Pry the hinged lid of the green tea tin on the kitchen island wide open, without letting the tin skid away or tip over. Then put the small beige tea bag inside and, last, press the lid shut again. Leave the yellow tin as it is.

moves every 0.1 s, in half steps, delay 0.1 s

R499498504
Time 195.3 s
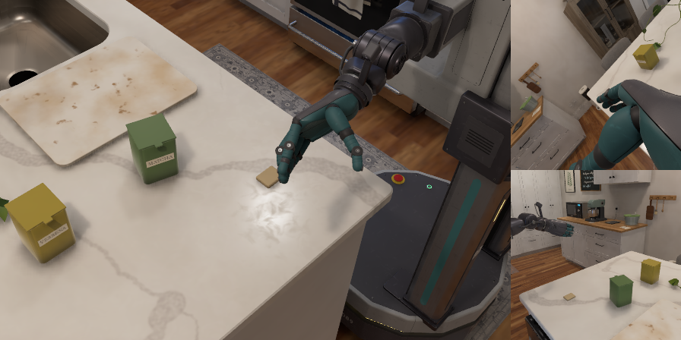C548 R530670403503528404402520503093t515490622i521603619m504605623r487605619l472602598e572657472

Rm500499500
Ri498500500m500485501r500493502l500498501
Ri496500500m500461494r500464501l501481507
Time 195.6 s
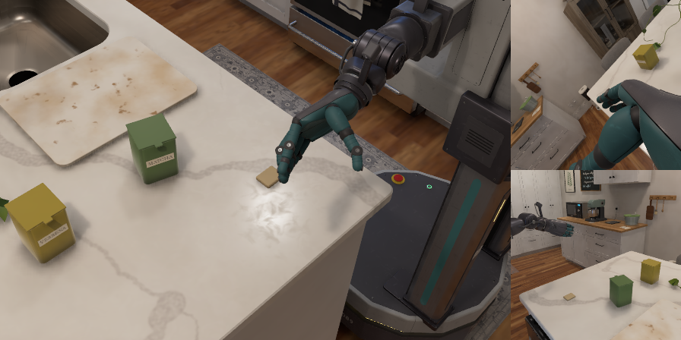C548 R530670403503528404402520503093t515490622i521603619m504604623r487605619l472601598e572657472

R501498502i495500500m501442477r501442485l504457503
Rm502447465r503438464l509439482
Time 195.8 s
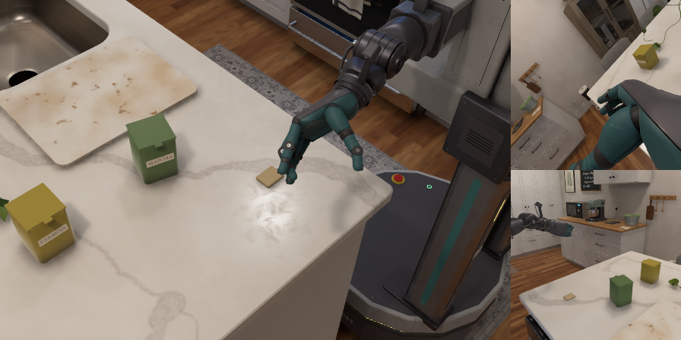C548 R530670403503528404402520503087t515490622i519603619m504579622r487585623l472592603e572657472

Rm502469470r504459461l509450468
Ri499500500m501488483r503482471
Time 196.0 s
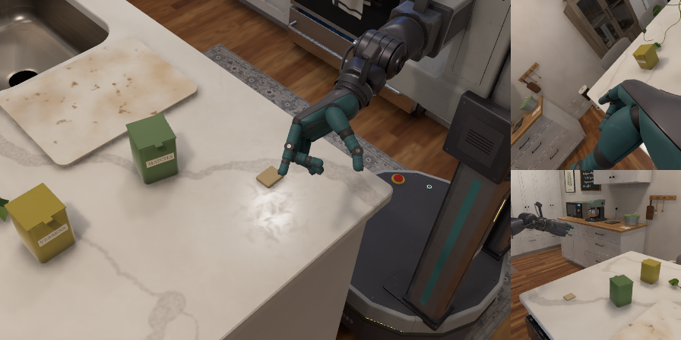C548 R530669403503528404402520503068t515490622i516603619m505543598r489541600l477549597e572657472

Rm501497493l503492483
hold
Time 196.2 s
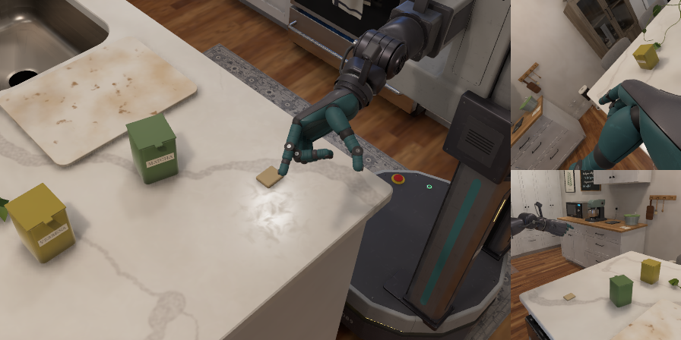C548 R530669403503528404402520503065t515490622i516603619m506537589r491532582l481534575e572657472

R490504512505502502500t500504500i500497501r500500497l501499497
R475512526515506505500t500508500i500494502
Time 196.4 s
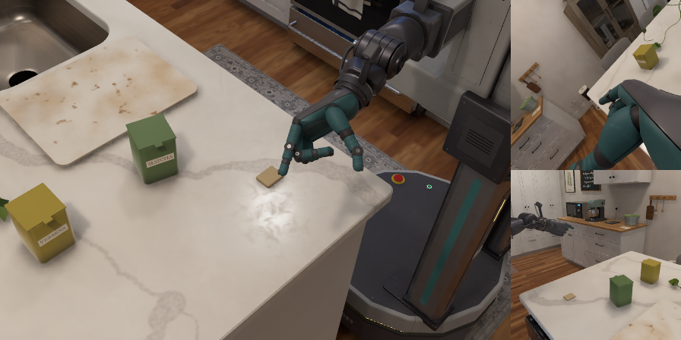C548 R530670403503528404402520503065t515490622i516603619m506537587r491531580l481533572e572657472

R459522540528512511500t500510500i499491503l501500499
R447530553537516514500t500511500i499490503
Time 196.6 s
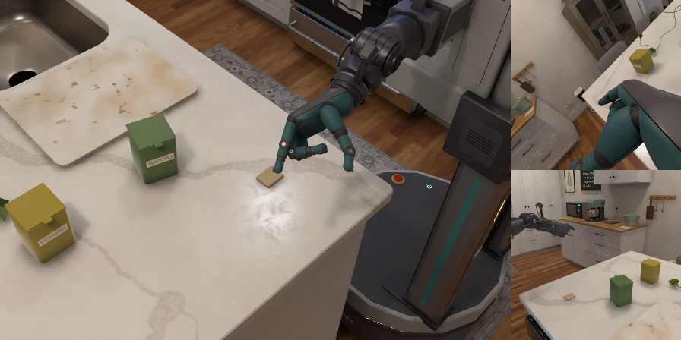C548 R526672406499535406402517507058t515495622i516599620m506537587r491531579l481532571e571657473

R438534559544518516500t500511500i499489502
R435534560546520515500t500512500i500489502
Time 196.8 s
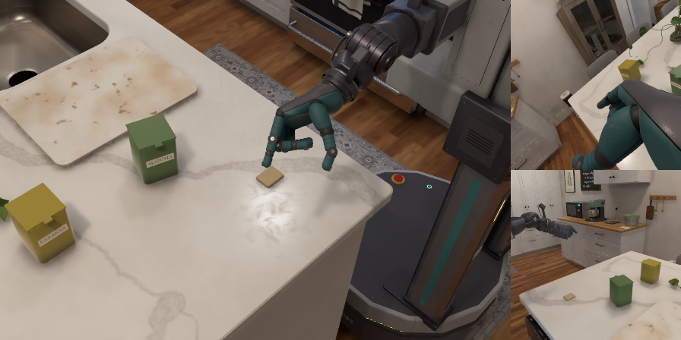C548 R520676412492548412402510515048t515502622i515593621m506537587r491532578l481532571e569657474

R435532560547524517500t500505500i500496500
R435528560547526517500t501516499i501483501m500499497r500499497l501500497
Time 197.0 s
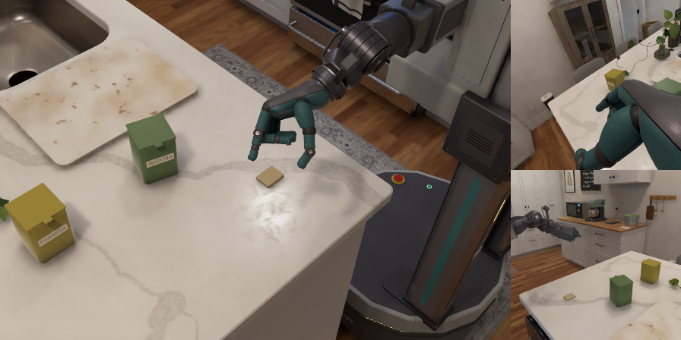C548 R511681420480563425403499525037t515510622i515586623m506537587r491532578l482532571e565656473

R436526559546526515500t500496500i500497500m499500500r500500499l501500500
R438526557545526513500t500498500m500500501
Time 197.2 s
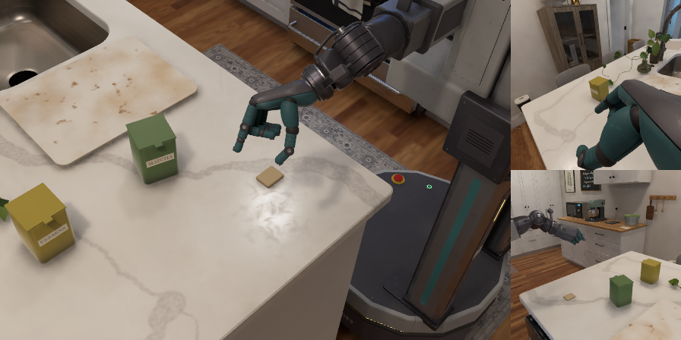C548 R506683425472571435405491531028t515515622i515580623m506536585r491531577l482532569e564656472

R437530555546526515500t499496500r500500501
R437534555546528515500
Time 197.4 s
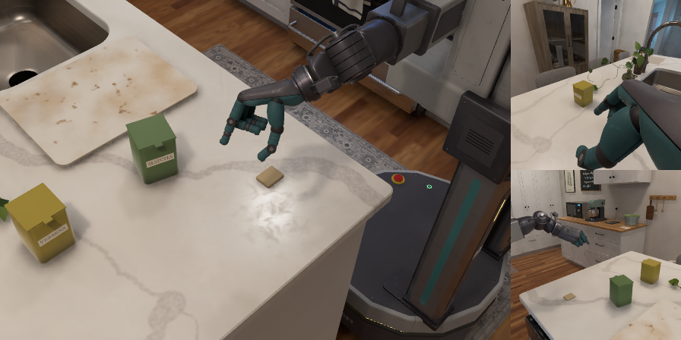C548 R499686431464579450409481537034t515510622i515581623m506536587r491531578l482532570e561657469

R439538554545528513500t500509499i500491500m500499499r500500499l501500500
R440540552545528513500t502522496i502476498m500498496r500499496l501499497
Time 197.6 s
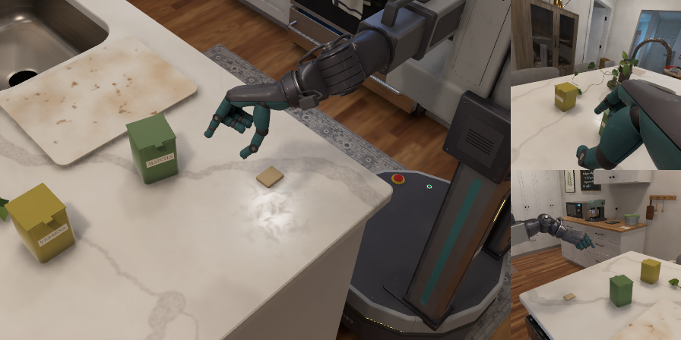C548 R492690438455583468414470542033t515511622i515582623m506536587r491531578l482532570e557660466

R439544550545528513500t500504500i500498500m500500499r500500499l500501500
R439548550545528513500t500494501i500509500m500501501r500500501l500501501
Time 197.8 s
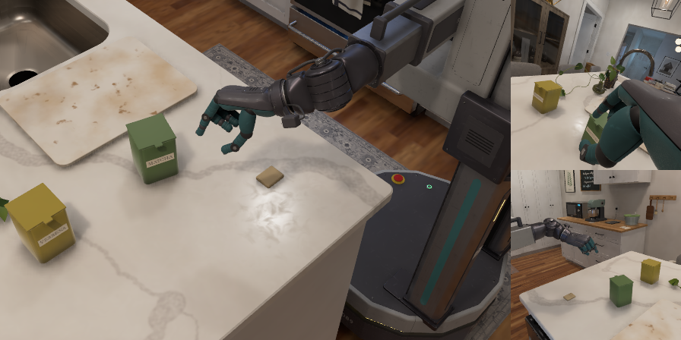C548 R486695443449585486420460544013t516523620i516568623m506535585r491531577l482532569e553665462

R441550549545528513500
R441552549543528514500
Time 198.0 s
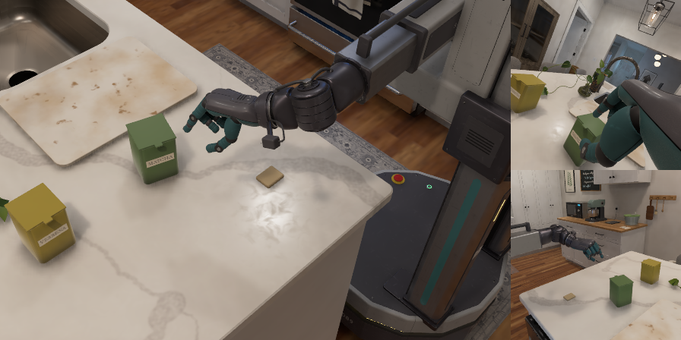C548 R479700449445583505426449544025t515517622i515578623m506536586r491531578l482532570e547671458

R448548544539526513500
R456540537534520511500
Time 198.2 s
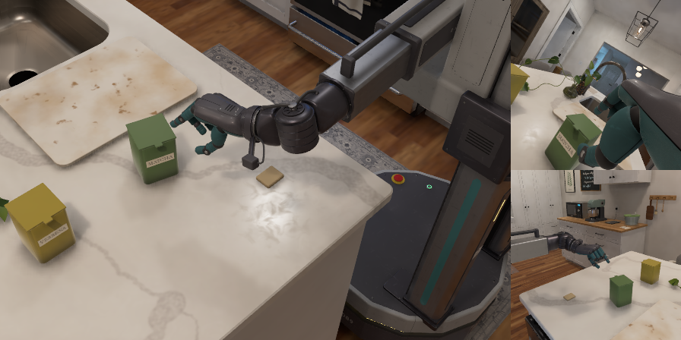C548 R473705454442579523433439542031t515513622i515582623m506537587r491531579l482533570e541679455

R473526525522512507500
R487512511510506503500
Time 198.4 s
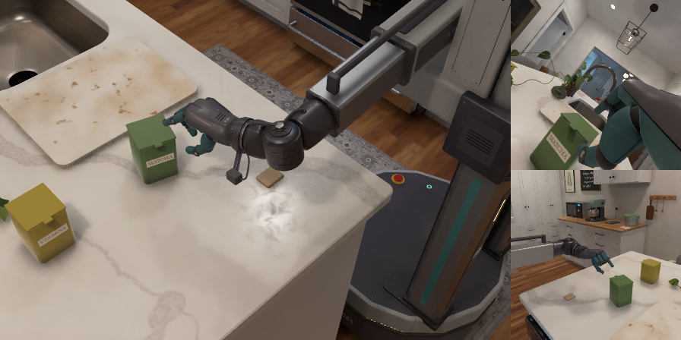C548 R469709459441573536438431539032t515513622i515582623m506537587r491531579l482533570e535689452

hold
hold
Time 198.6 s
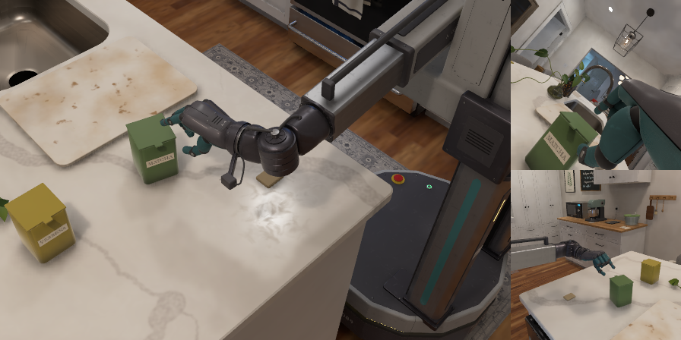C548 R468710459442572537439431539032t515513622i515582623m506537587r491531579l482533570e534689451

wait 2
R501498504
R500498506
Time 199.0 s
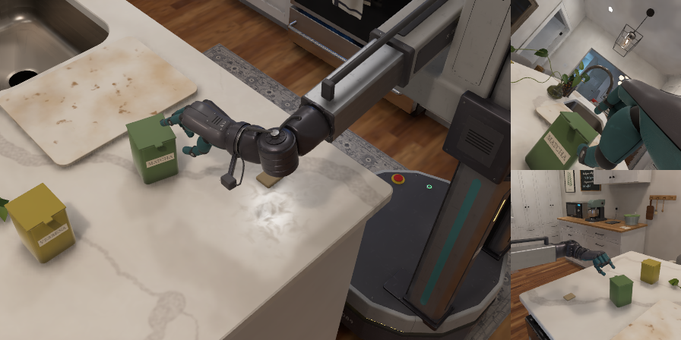C548 R468710459442572537439431539032t515513622i515582623m506537587r491531579l482533570e534690451

hold
hold
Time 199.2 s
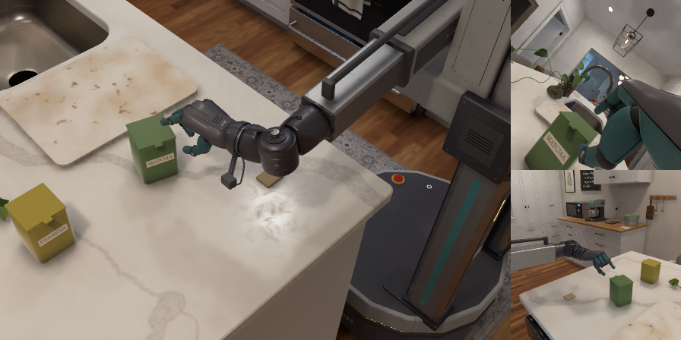C548 R468710459442572537439431539032t515513622i515582623m506537587r491531579l482533570e534689452

R496500501
R478510499
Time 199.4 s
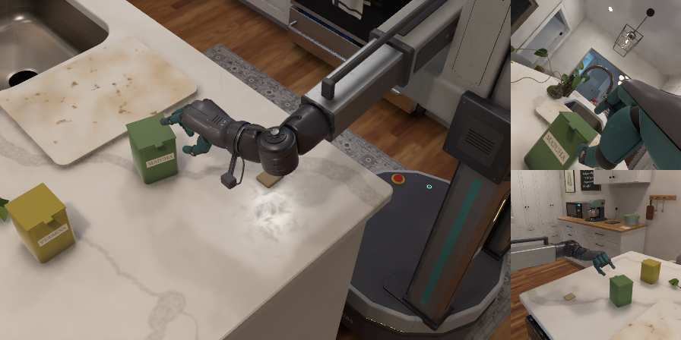C548 R468710459442572537439431539032t515513622i515582623m506537587r491531579l482533570e534689452

R459518498
R449522500
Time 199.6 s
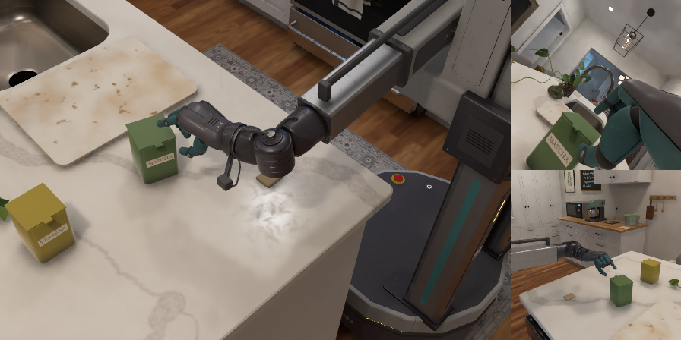C548 R465711459442572537439431539032t515513622i515582623m506537587r491531579l482533570e532690451

R450520503
R462512512
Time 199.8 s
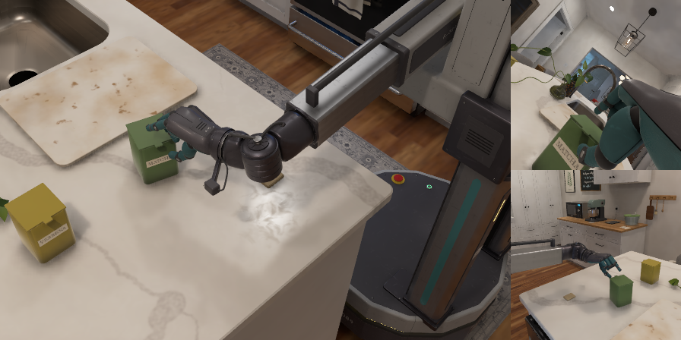C548 R460714458442572538439431539032t515513622i515582623m506537587r491531579l482533570e527692450

R475502520
R488492519
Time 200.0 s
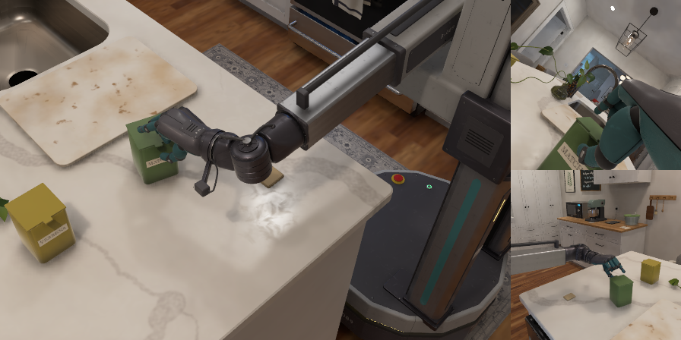C548 R456715460442572537439431539032t515513622i515582623m506537587r491531579l482533570e522694451

R497484510
R501484504
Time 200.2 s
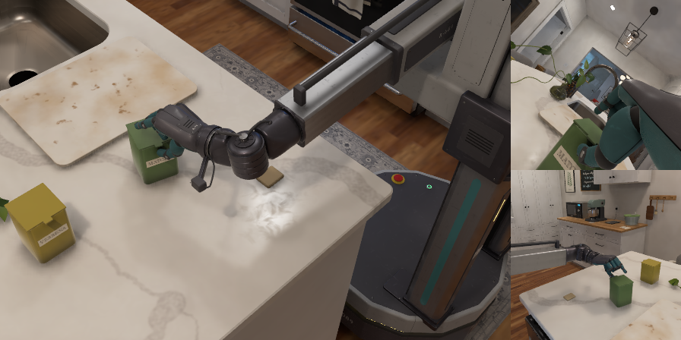C548 R455713461442572537439431539032t515513622i515582623m506537587r491531579l482533570e522693452

R499484504
R498482507
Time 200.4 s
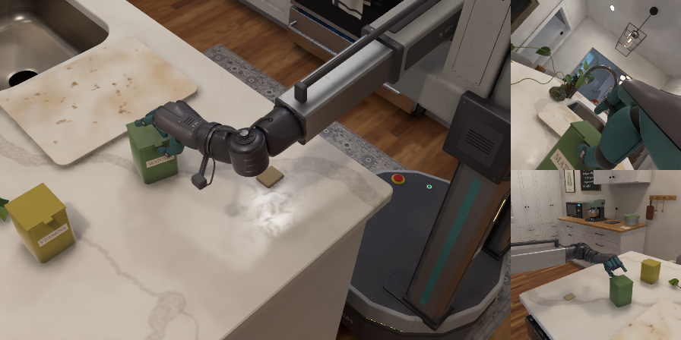C548 R455712461442572537439431539032t515513622i515582623m506537587r491531579l482533570e522692452

R496480508
R497476510
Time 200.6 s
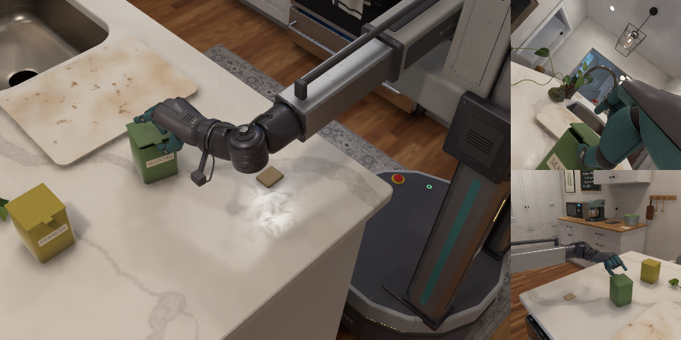C548 R455710462442572537439431539032t515513622i515582623m506537587r491531579l482533570e522691453

R495470510
R496466512
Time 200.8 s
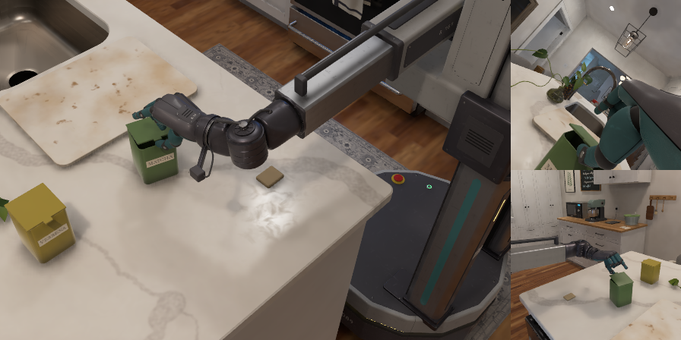C548 R455708462442572537439431539032t515513622i515582623m506537587r491531579l482533570e522689453

R494464513
R495466515
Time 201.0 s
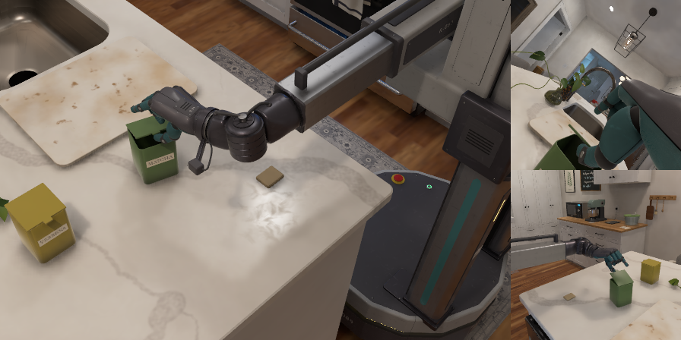C548 R454704463442572537439431539032t515513622i515582623m506537587r491531579l482533570e521686454

R494466517
R492468520
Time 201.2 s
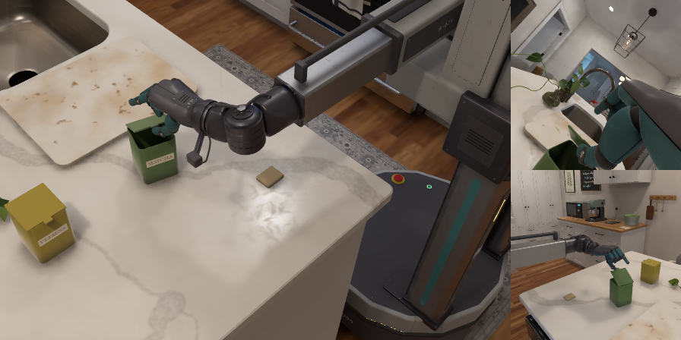C548 R453701464442572537439431539032t515512622i515582623m506537587r491531579l482533570e521682455

R491470522
R489474523
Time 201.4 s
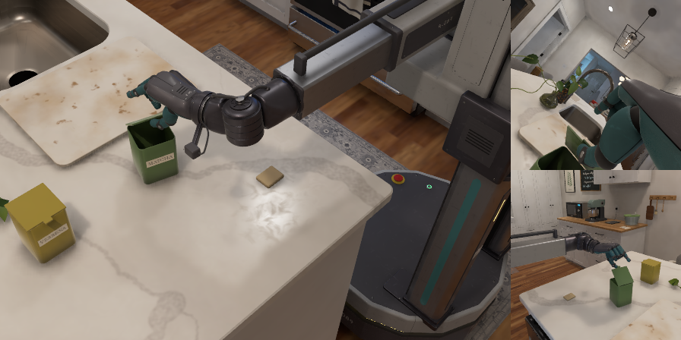C548 R452697467442572537439431539032t515512622i515582623m506537587r491531579l482533570e520678457

R488474526
R486476526
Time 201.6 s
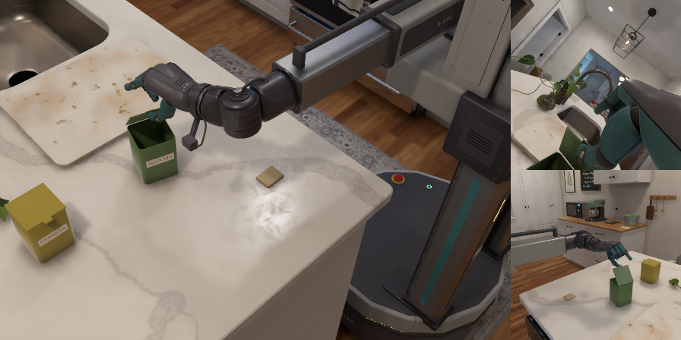C548 R451695468442572537439431539032t515512622i515582623m506537587r491531579l482533570e519677458

R487480528
R486484531
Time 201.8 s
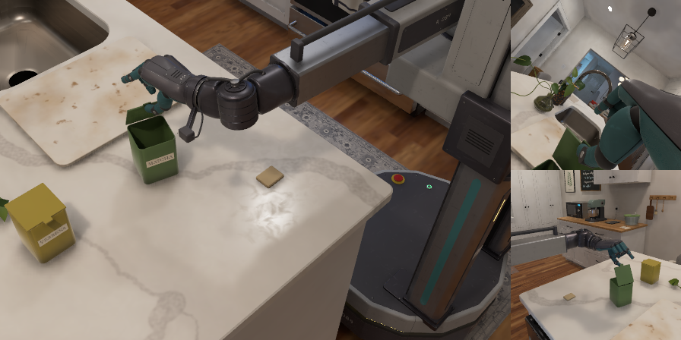C548 R450692471442572537439431539032t515512622i515582623m506537587r491531579l482533570e518675461

R486484533
R484486533
